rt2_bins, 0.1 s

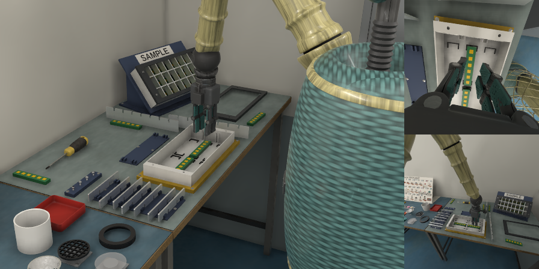R 480 -550 84, 0 -1 -100, -93 38 -1, 30. Base. Camera 185 1008 790, 17 -89 -42, -98 -20 2

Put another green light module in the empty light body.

0 123 119 128 128 128 100 159 128 128 128
